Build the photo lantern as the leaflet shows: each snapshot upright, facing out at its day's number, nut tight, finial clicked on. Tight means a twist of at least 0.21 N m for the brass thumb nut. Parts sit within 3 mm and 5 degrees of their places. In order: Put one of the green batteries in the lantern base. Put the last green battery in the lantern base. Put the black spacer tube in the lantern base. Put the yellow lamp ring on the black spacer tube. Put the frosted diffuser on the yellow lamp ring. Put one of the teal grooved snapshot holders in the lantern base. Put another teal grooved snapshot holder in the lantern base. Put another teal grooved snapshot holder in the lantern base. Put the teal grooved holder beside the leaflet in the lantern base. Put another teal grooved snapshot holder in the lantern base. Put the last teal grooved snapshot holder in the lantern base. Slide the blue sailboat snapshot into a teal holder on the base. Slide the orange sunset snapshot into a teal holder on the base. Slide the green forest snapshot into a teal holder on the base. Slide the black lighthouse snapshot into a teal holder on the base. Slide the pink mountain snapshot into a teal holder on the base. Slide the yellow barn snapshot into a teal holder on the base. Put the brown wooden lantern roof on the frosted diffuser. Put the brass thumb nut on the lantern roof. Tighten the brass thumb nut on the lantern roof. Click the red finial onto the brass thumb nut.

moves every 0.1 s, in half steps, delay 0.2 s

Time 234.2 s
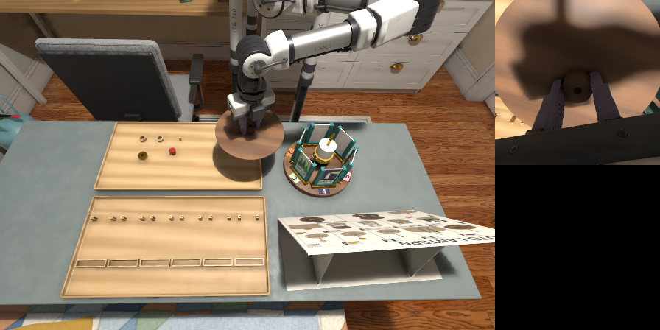C558 R507638363500600500592500540030e590569392

R568444487500510500500
R560456490499510498500
R552470491501508497500
R536498493
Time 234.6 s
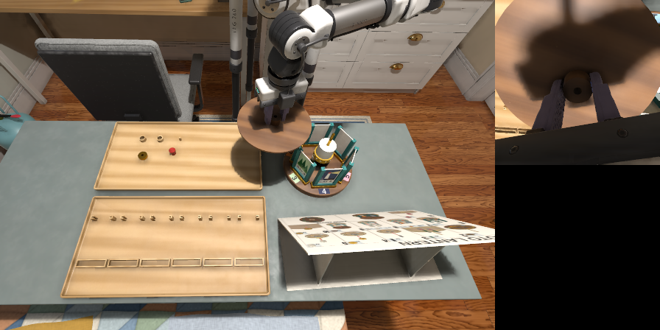C558 R523625360499600500595501532030e599566408

R519520495500502500500
R508522499
hold
hold
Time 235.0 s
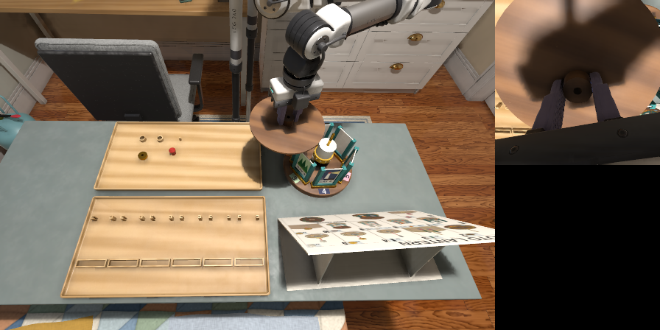C558 R529625359500600500596500529030e602567413

hold
R525502497
R553502493
R578504491
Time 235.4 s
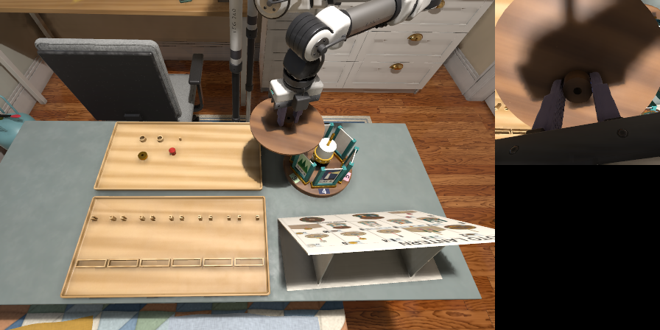C558 R530626359500600500596500528030e602567413

R588504490
R586504490
R578504491
R568502493
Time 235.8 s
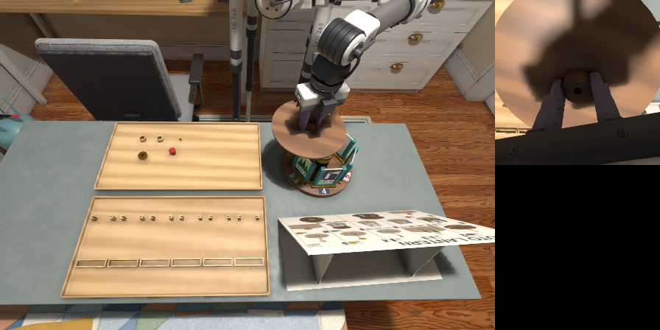C558 R546627357500600500596500529030e606571424

R555502494
R539508496
R525512497
R512510498
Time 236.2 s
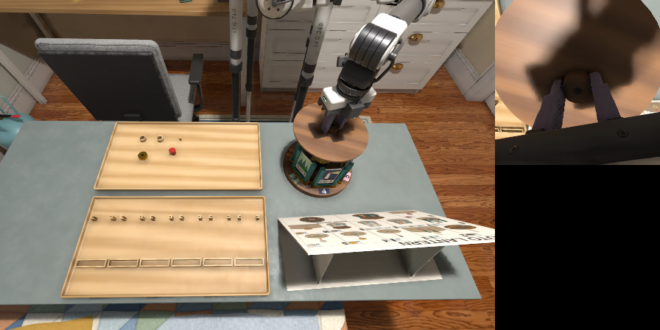C558 R560628356500600500596500529030e609573432

R504506499
R500508500
R498510501
R498508501
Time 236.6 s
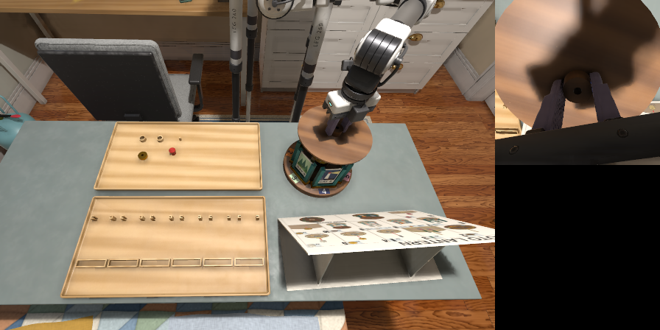C558 R562630355500600500596500529030e609574433

R500502500
hold
hold
R500514500
R500530500
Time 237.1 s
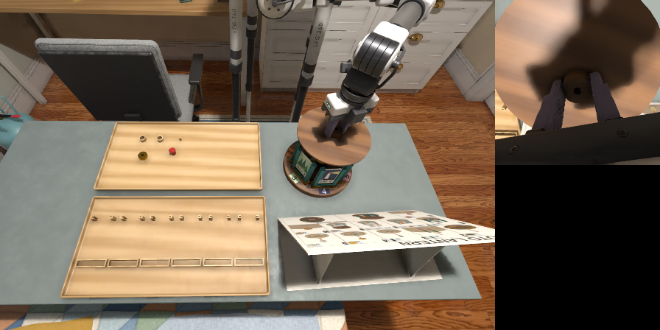C558 R562631355500600500596500529030e609575433

R498540501
R500540500
R500534500
R500530500
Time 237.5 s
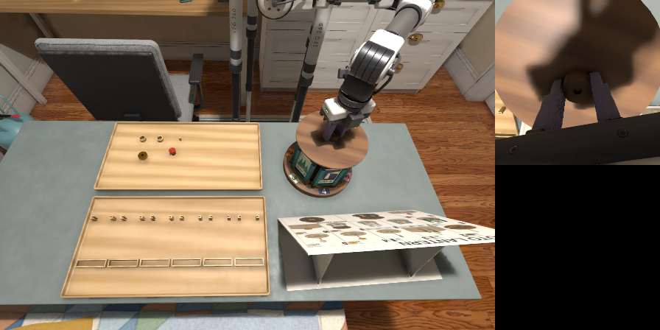C558 R562637355500600500596500529030e609578433

R500522500
R500514500
R500506500
R500502500
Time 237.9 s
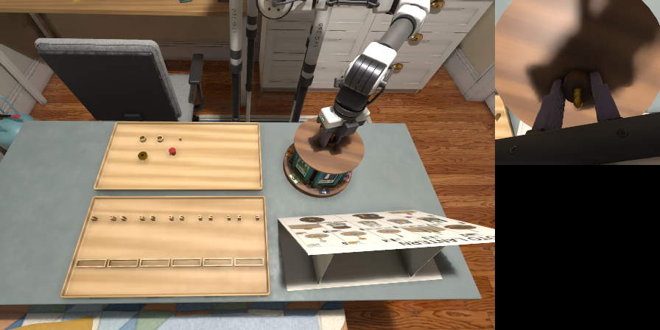C558 R562643355500600500596500529030e610581433

hold
hold
R500500500
hold
hold
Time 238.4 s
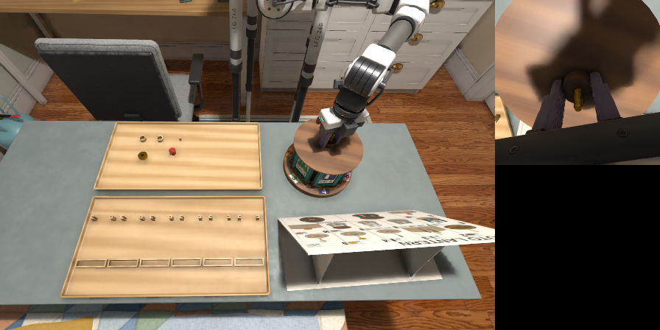C558 R562644355500600500596500529030e610581433

hold
R500500500500500500514
hold
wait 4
R500498500
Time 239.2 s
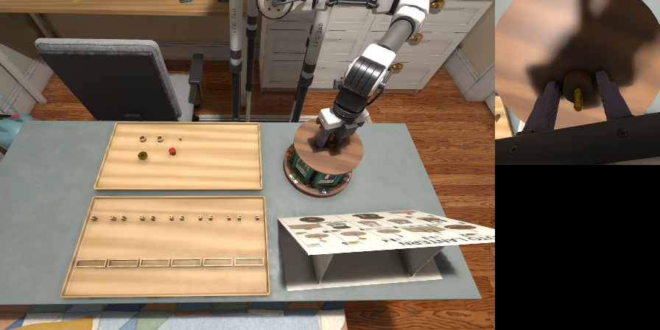C558 R562644355500600500596500529044e610581433

R500490500
R500482500
R500472500
R500456500
R496436501500498500500
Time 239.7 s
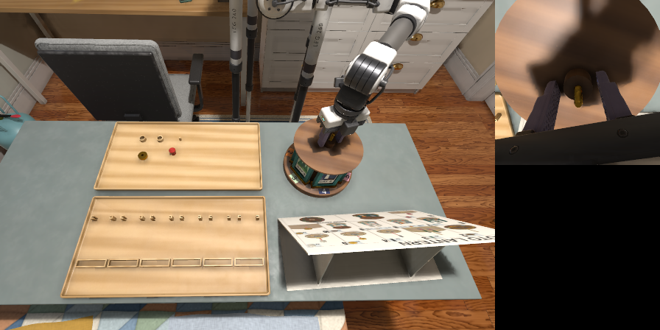C558 R562642355500600500596500529044e610580433

R479422502500488500500
R445424502500472500500
R413446501500458500500
R390486504502452499500
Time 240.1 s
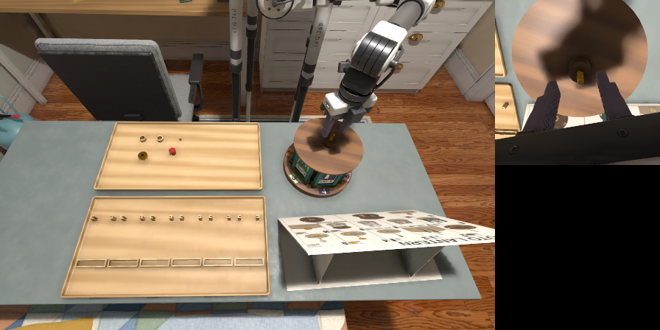C558 R560629356500600500595500532044e609573432

R379518503500450500503
R375534503501450502500
R376536505501450502500
R376536505500450500500
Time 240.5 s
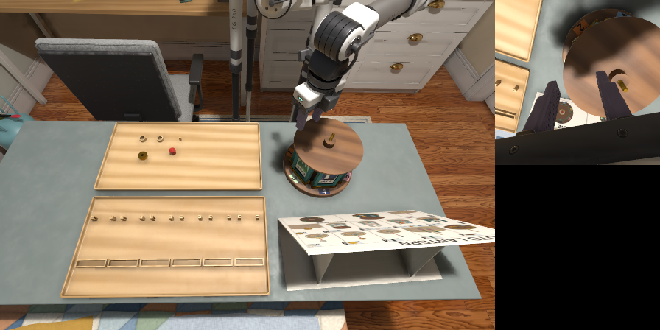C558 R539624356501600500579500561044e604565419

R376534505498452501500
R375534503498452501500
R375536503501450502500
R375536503501450502500
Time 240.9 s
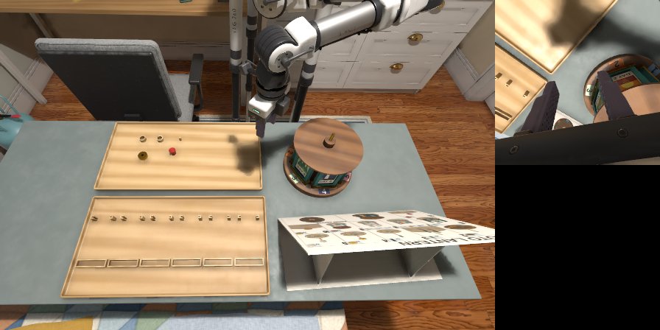C558 R512632357501600500552500585047e592561398

R376536505498450501500
R376534505498450501500
R375534503498450501503
R375534503498450501500
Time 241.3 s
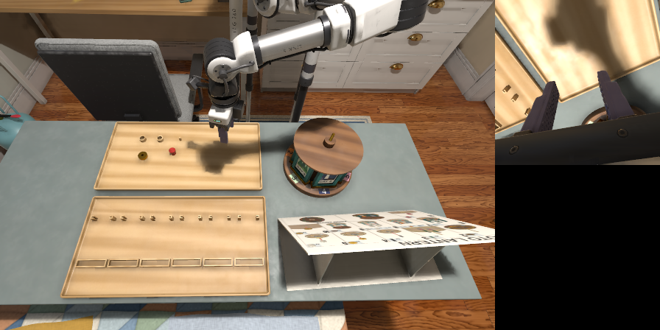C558 R486639358501600500518500598047e572560377

R375536503499450503500
R376536505501450502500
R376534505500450500500
R377534502498452501500
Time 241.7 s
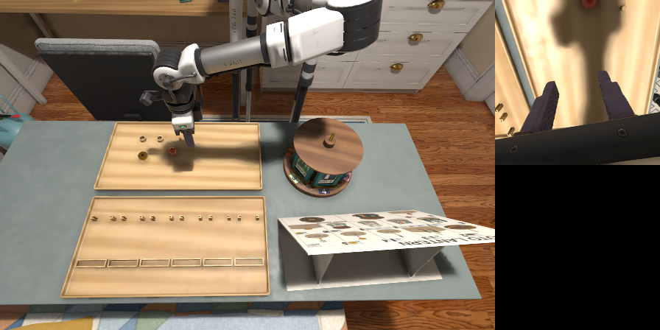C558 R459646359500600500482500598050e546562364

R381534503498454501500
R390532504498456501500
R405534502498460501500
R427544500499466503500
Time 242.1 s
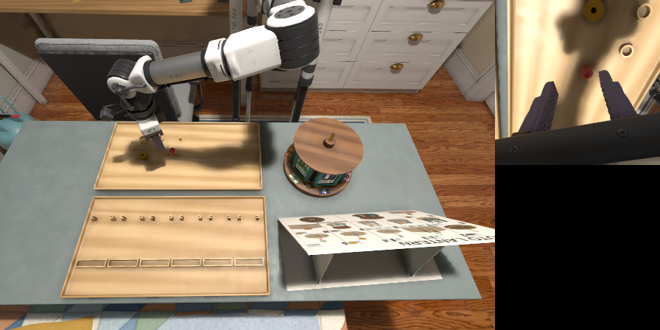C558 R433654360501600500449500586050e520568359

R454552498499474503500
R480552499498486501500
R496542500
R499524498
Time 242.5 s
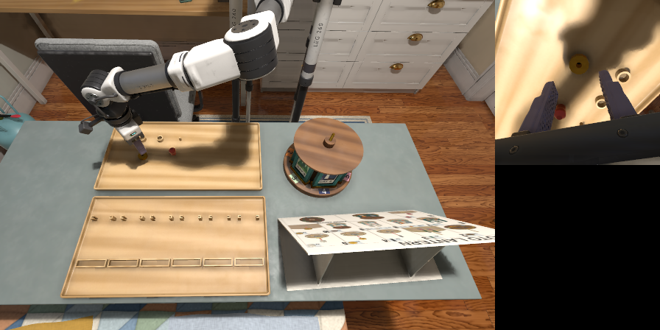C558 R417662360500600500429500571050e503575359

R501508497501500502500
hold
R500500500
hold
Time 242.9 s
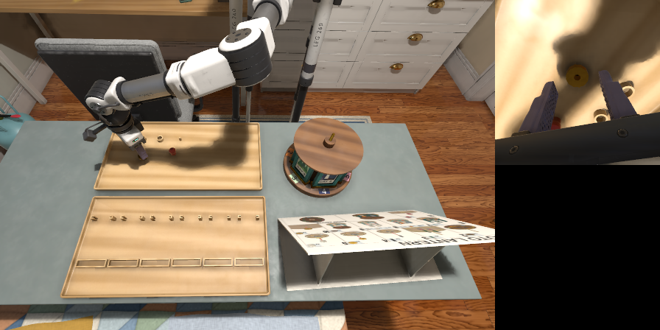C558 R416668360500600500428500569050e502578359

hold
R500516500
R501532502
R501538502
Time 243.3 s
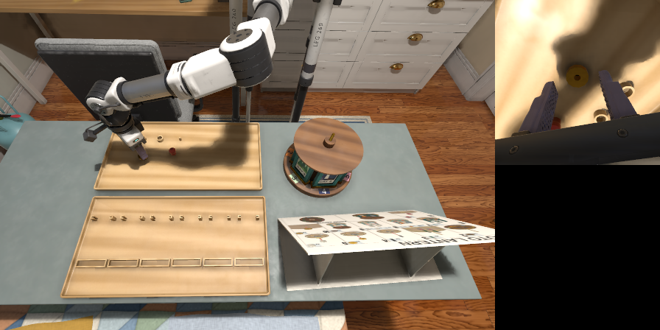C558 R416669360500600500428500569050e502579359

R503532501
R501518502
hold
hold
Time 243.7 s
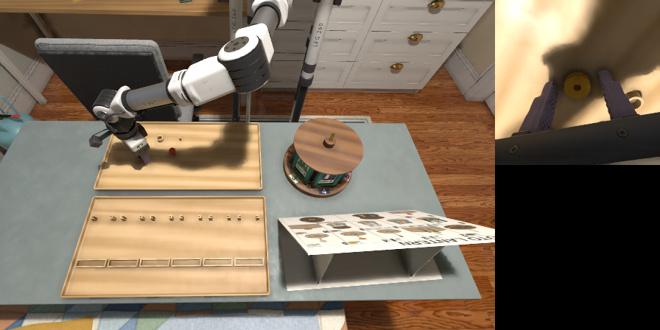C558 R417676361500600500428500569050e501582359

R500500500500500500460
R500500500500500500460
R500500500500500500460
hold
R500500500500500500460
R500500500500500500468
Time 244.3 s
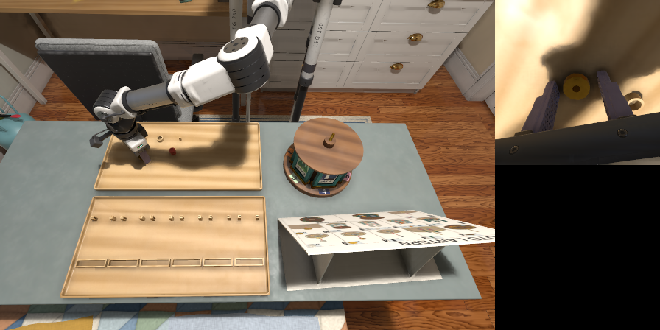C558 R417676361500600500428500569039e501583359

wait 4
R500492500
R500484500
R500474500
R504466500500498500500
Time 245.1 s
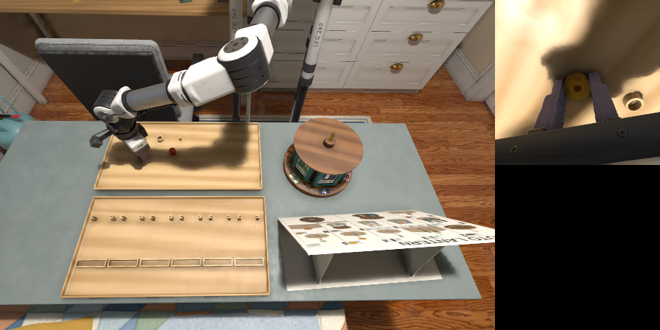C558 R417675361500600500428500569028e501582359

R519452499500490500500
R538440498499480498500
R571442496500466500500
R602454497502454499500
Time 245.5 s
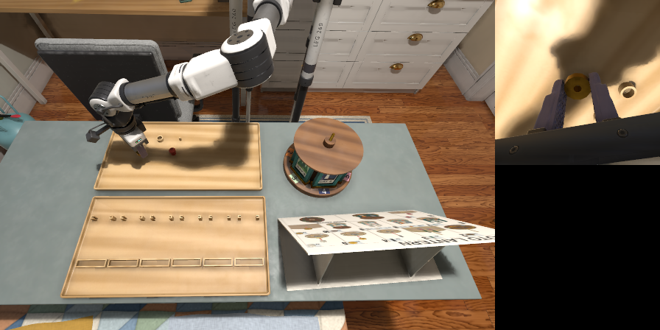C558 R418668361500600500426500567028e503578359

R618462495502450499500
R623464496501448497500
R625464495501448497500e618456523
R623464496500448500500e628484528
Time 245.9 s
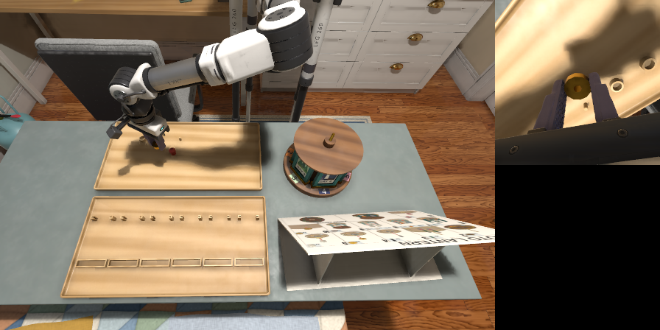C558 R437658360499600500409500542028e522567359

R623464496500446500500e629492536
R623464496502446499500e633506545
R623462496501448497500e627500556
R623464496501448497500e618492568
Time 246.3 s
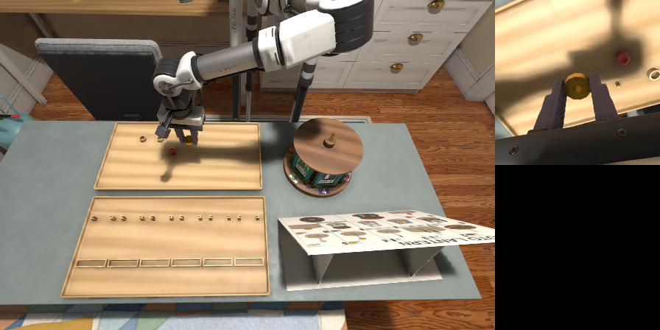C558 R463650359499600499400499504028e549561365

R623464496502448499500e615504578
R624464495500448500500e609504589
R624464495500448500500e596488598
R623464496501448497500e580476602
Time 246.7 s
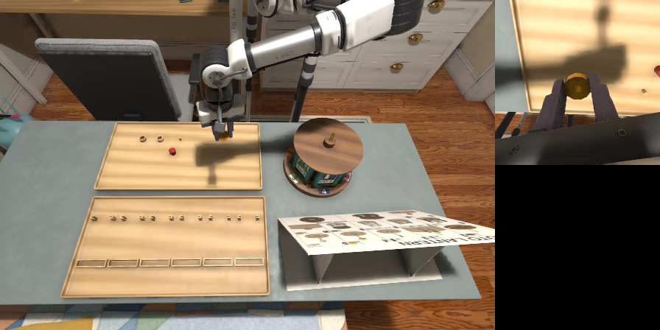C558 R489642358500600500406500466028e575561379

R621464497501448497500e577506601
R621464497502448499500e571520601
R622464494500448500500e556506603
R620464495499450498500e540490598
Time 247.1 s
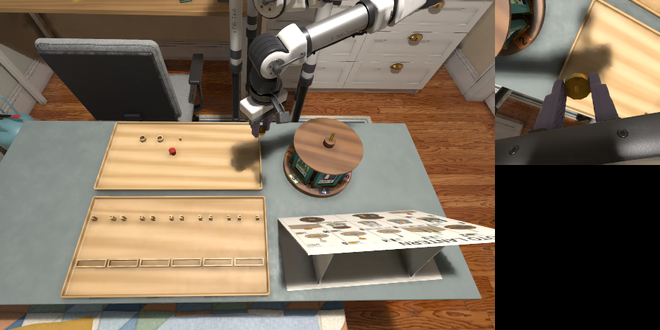C558 R515634358500600500425500434028e593560401

R610466496499454498500
R600470498502456499500
R587482497502462499500
R573494495500468500500
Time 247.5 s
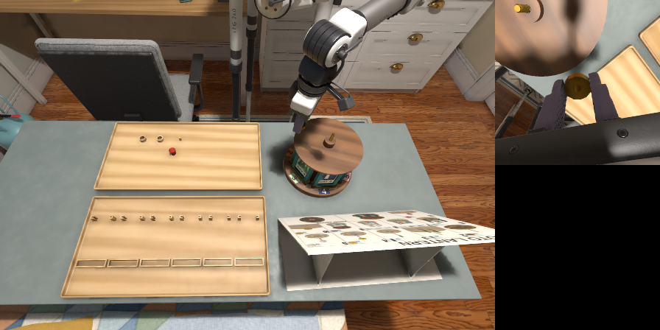C558 R540627357500600500454500411028e603560422

R547516499500478500500
R523532500499488498500
R506526500499494498500
R499510498
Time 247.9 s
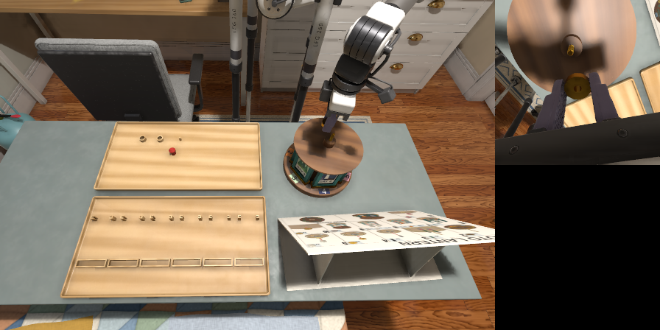C558 R556626356500600500477500403028e605559432

R500502500
hold
hold
hold
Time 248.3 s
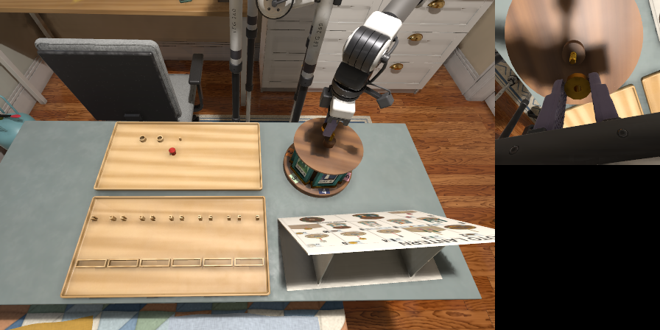C558 R557629356500600500479500402028e605560432

R516500496
R530500495
R530506495
R520510497
R508510499
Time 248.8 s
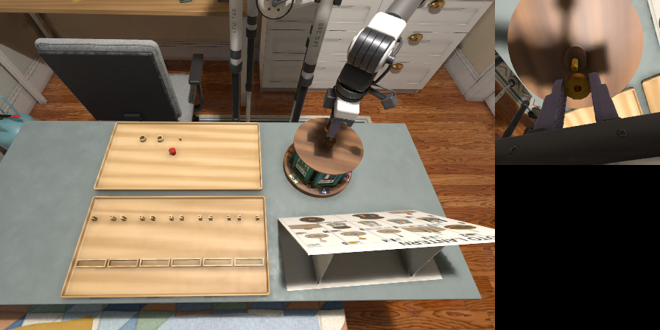C558 R560629356500600500479500402028e606561433

R502508499
R500510500
R500512500
R500508500
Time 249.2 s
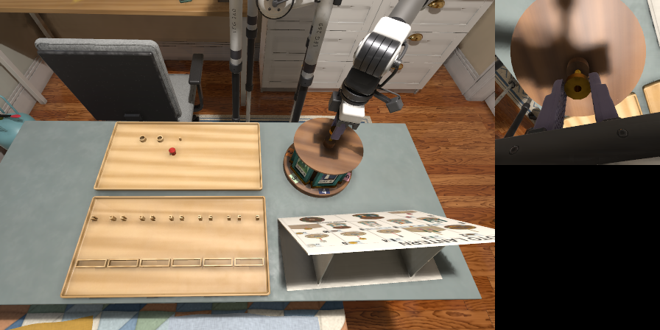C558 R562631355500600500479500402028e606562434

hold
hold
R500508500
R500516500
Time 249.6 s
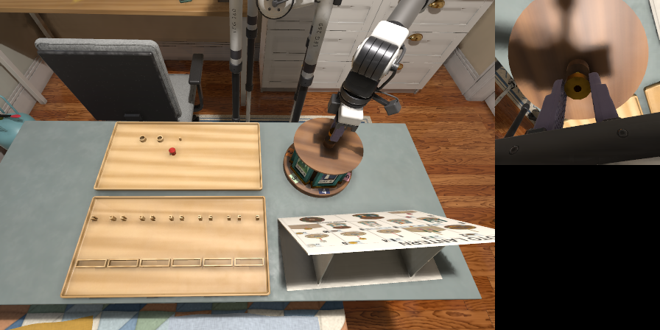C558 R562633355500600500479500402028e606563434

R500518500
R500516500
R500514500
R500510500
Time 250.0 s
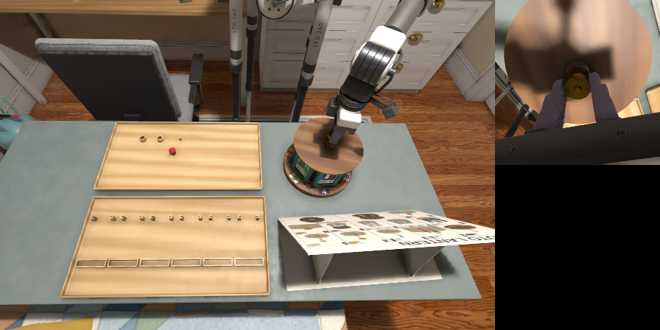C558 R562636355500600500479500402028e607564433

R500506500
hold
hold
R500504500500546500500
R500504500500594500500e506528500
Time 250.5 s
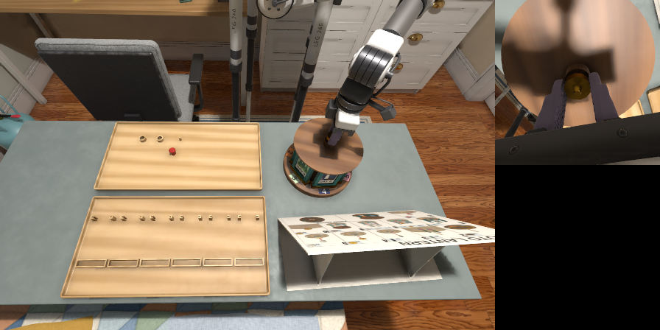C558 R562637355500600500479500402028e607565433

R500504500501614502500
R500504500501614502500
R500504500500614500500
R500504500501616502500
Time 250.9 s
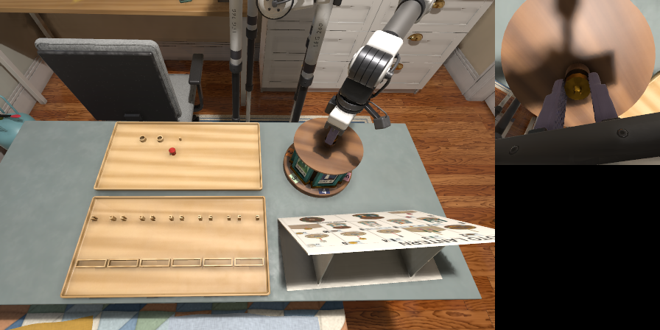C558 R562637355500600500432500426027e608569433

R501504502503616501500
R501504502500614500500
R501504502501614502500
R503504501503616501500
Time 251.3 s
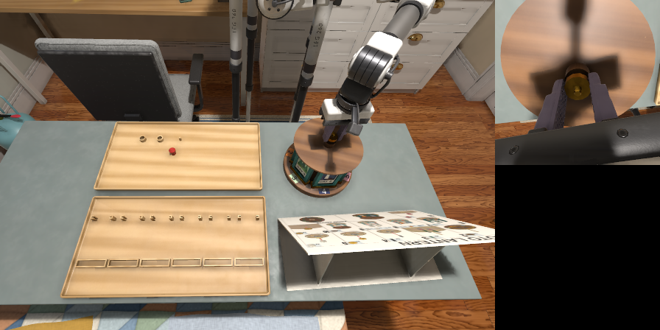C558 R562637355501600500400501501027e609573433

R503504501502616499500
R503504501502614499500
R503504501503614501500
R503504501502616499500
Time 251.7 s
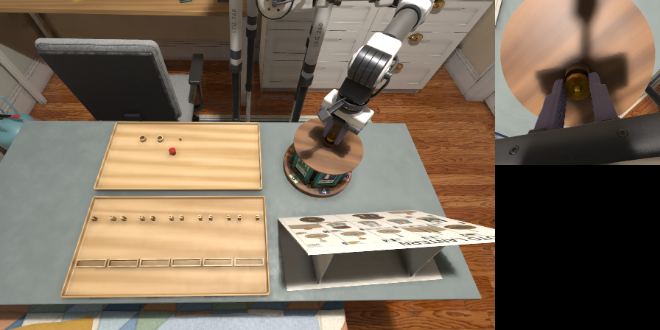C558 R562638355501600499433501574027e609576433

R502504499502616499500
R502504499502614499500
R502504499500614500500
R502504499502616499500
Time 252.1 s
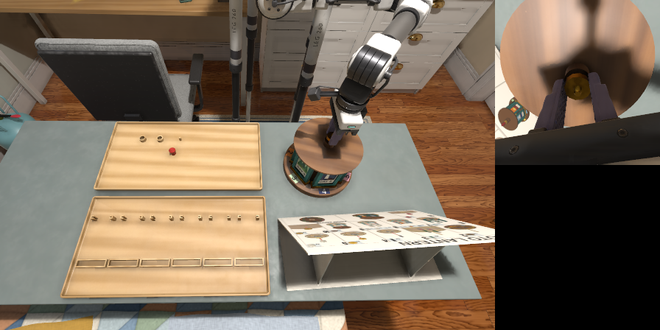C558 R562638355501600499510500599027e610579433

R502504499502616499500
R502504499500614500500e502522499
R502504499500614500500
R502504499503610501500
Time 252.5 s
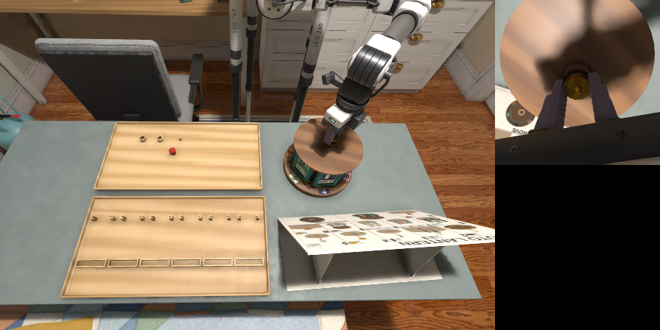C558 R562638355500600499581500559027e610581433

R502504499502590499500
R501504497500562500500
R501504497500532500500
R501504497500512500500
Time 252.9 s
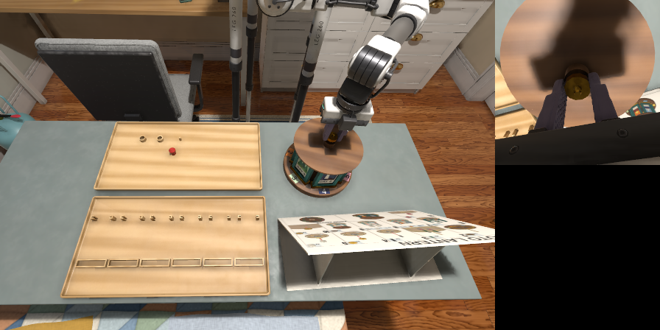C558 R562638355500600500599500487027e610584432

hold
hold
R500500500
hold
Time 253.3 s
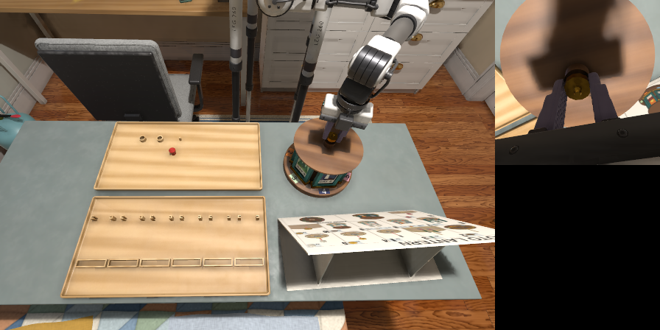C558 R562638355500600500596500472027e610584432

hold
hold
R500500500500500500514
R500500500500500500511
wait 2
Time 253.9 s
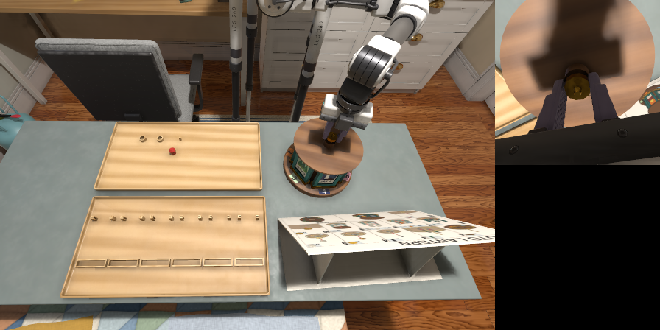C558 R562638355500600500596500473027e610584433

R500500500500496500500
R501502497500462500500
R501504497500418500500
R500502500500392500500
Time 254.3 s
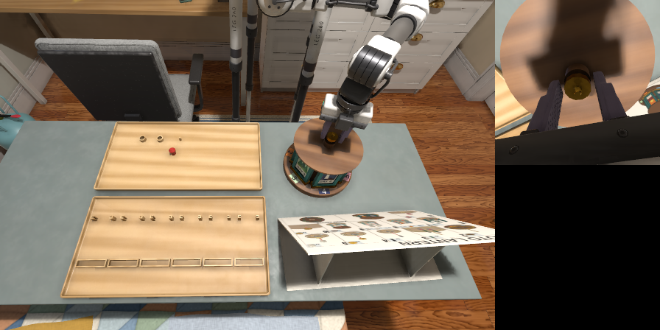C558 R562638355500600500596500474038e610584433

R500500500500386500500
R500500500500384500500
R500500500500384500500e501498502
R500500500500384500500
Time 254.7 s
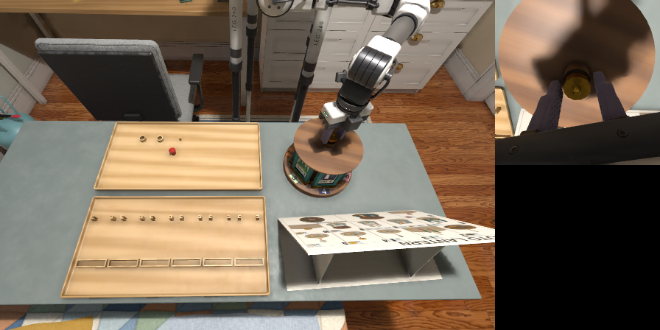C558 R562638355500600500591500542038e610582433

R500500500500384500500
R500500500499384498500
R500500500500386500500
R500500500500386500500
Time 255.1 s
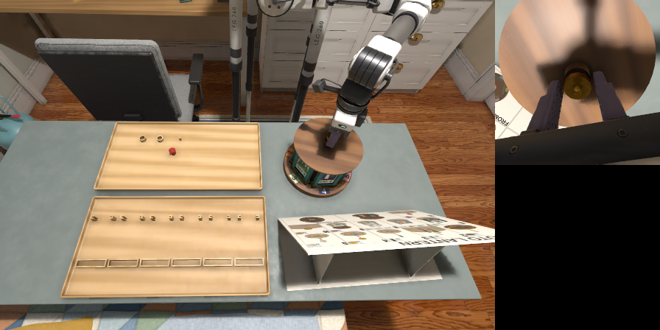C558 R562638355500600500528500596038e610581433

R500500500500384500500
R500500500500384500500e501496502
R500500500500386500500
R500500500499386498500
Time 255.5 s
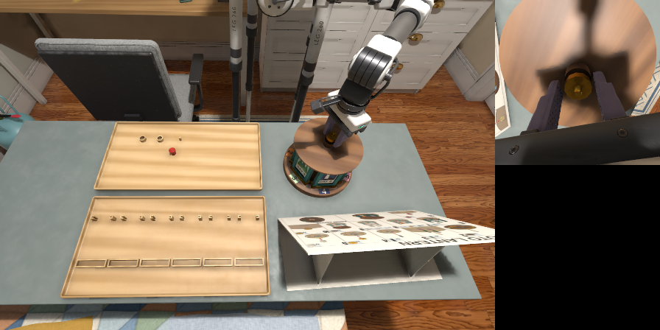C558 R562638355500600500447500585038e610577433

R500500500499384498500
R500500500500384500500
R500500500500384500500
R500500500500384500500
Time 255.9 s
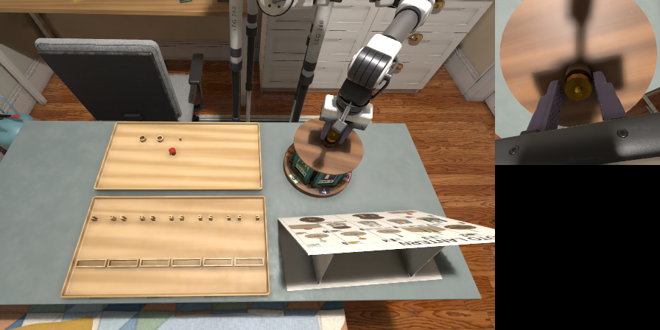C558 R562638355501600500401501517038e609575432

R498500501500386500500
R500500500499386498500e499490503
R500500500499384498500
R500500500500384500500
